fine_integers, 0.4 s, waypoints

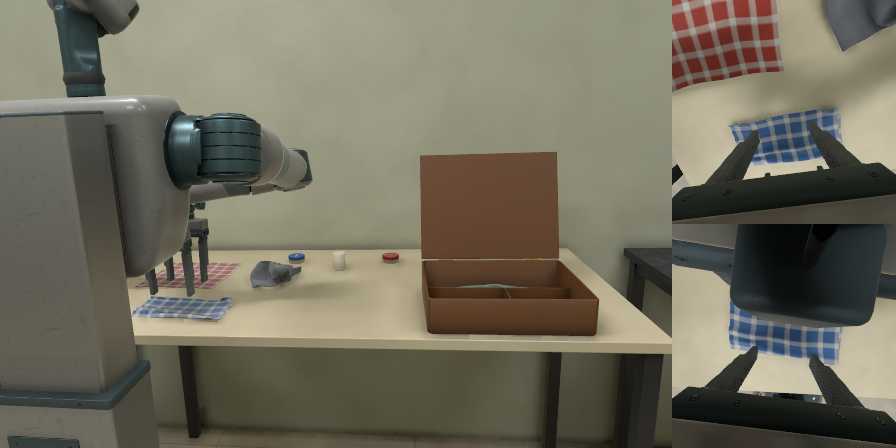R 423 77 75, 7 0 -100, -7 -100 0, 95. L 521 77 78, -7 0 -100, -7 -100 0, 92. Base. Camera -785 -544 535, 96 14 -23, 13 -99 -4
42292,7652,7467,-31357,1032,-1131,9476,52120,7664,7768,-31378,1042,1092,9166,0,0,0

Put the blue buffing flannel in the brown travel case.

42289,7859,7375,-31371,734,-1154,9176,52148,7552,7688,-31362,764,1089,9166,13,0,2
